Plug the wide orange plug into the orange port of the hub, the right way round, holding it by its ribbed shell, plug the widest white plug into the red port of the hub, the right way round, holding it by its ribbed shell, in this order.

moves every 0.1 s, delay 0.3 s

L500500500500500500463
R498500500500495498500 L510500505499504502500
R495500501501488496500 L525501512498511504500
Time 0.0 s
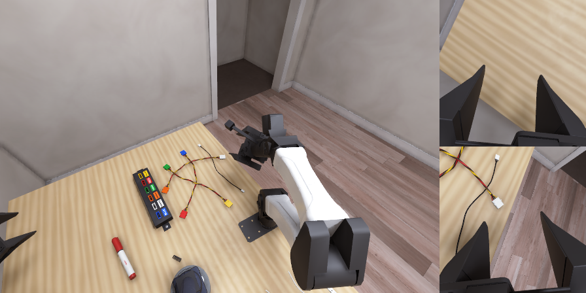C548 R510634369466575556532453582075 L364636300510584554580526446075

R492498502503483494500 L536501517498515506500
R491499503503481493500 L538501517498516506500
R491499503503481493500 L537500516498517507500
R490499503504481494500 L535501517498517507500
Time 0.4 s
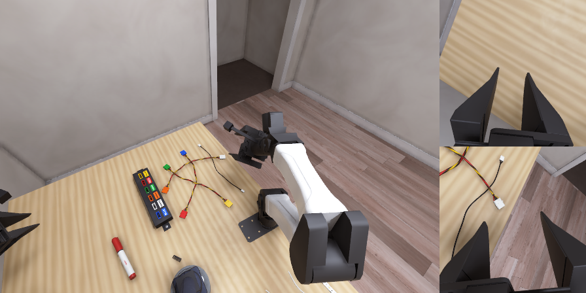C548 R508635369463576553522452585075 L371636303512585552573527438038

R489499503504480495500 L535502517498516507500
R490498503504480495500 L534501516498516507500
R490498503505480495500 L532499516499517507500
R490498502505480495500 L530499517499517507500
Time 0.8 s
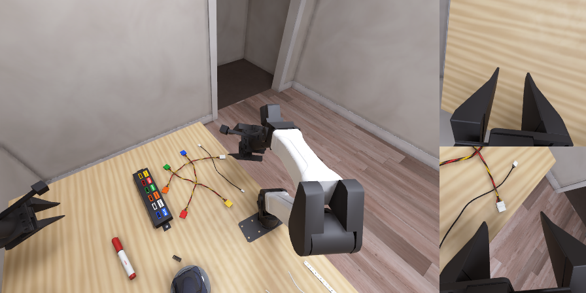C548 R505635370457578546495448585075 L385637309516587546554531422038

R490499502505480496500 L529501518499517507500
R490499502505480496500 L529502517499517507500
R490499501505480497500 L528503516500517507500
R490498502505480497500 L528503515500517507500
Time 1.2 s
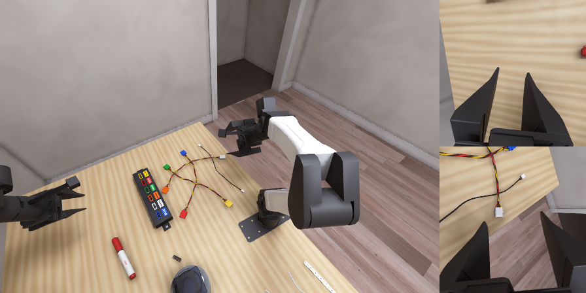C548 R502635371452579539472444578075 L397637314519590540534533412038

R490499502505480498500 L528503515500517507500
R490499502506480498500 L527502515500517507500
R490500501506480498500 L525503514500518506500
R491499501506480499500 L523504513500518506500
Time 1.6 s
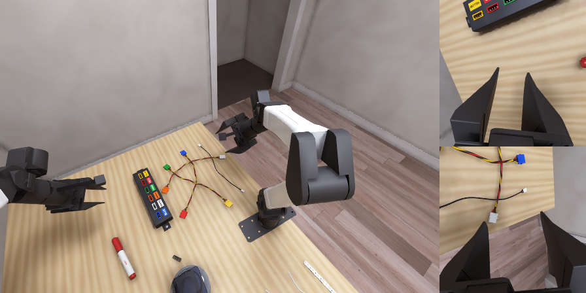C548 R498634371445579529447441561075 L410638321520592533506533406038

R491499501506480500500 L523504512500518506500
R490499501507480500500 L522504512500518507500
R489500502507480500500 L521504511500518507500
R490500502507481501500 L521504510500517506500
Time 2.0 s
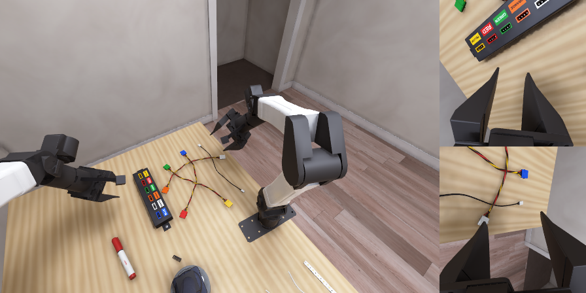C548 R494634372440578520432438540075 L420640326520594529481532407038

R490500502507481501500 L520504509500517506500
R490499502508481501500 L518504509500518506500
R490499502508480502500 L517505509500518506500
R490499501508481503500 L516505508500518506500
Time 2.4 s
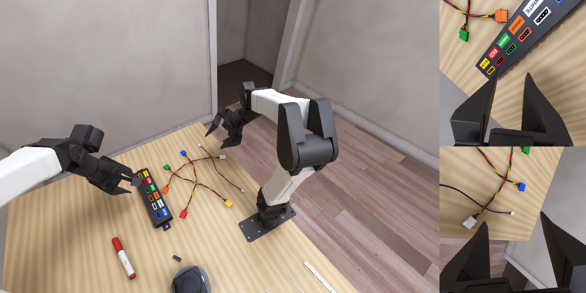C548 R490634373436576511426435514075 L428641330518595525456530415038

R490499501508481503500 L516505507500518506500
R489499501508481504500 L515505506500518506500
R489499502508481504500 L514506506500518506500
R490500501508482504500 L513506506500518506500
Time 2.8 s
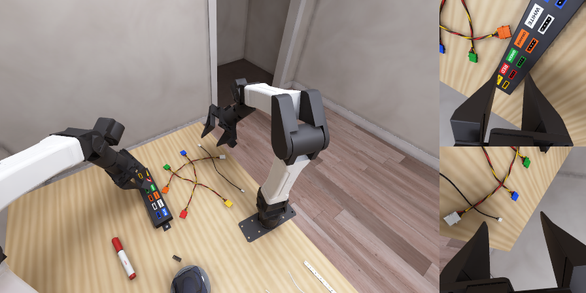C548 R487634373432573502427433487075 L435642333516596521435527429038

R490499501509482505500 L511506505500518506500
R490499501509482506500 L511506505501518506500
R489499502509482506500 L510507504501518506500
R490499501509482507500 L509506504501518506500
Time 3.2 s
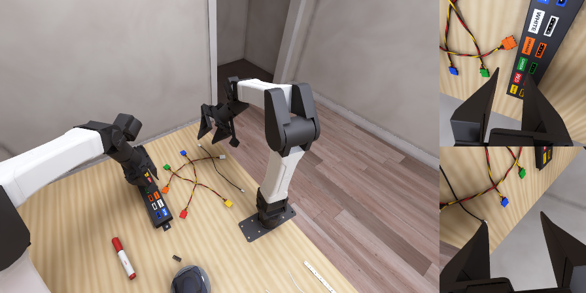C548 R483633374429570492437432462075 L440644336513597518418521447038

R489499501509483507500 L507506504501518506500
R489499502510483507500 L506506504501518505500
R489499502510483508500 L506507503500518505500
R490499502510483509500 L505507502501518506500
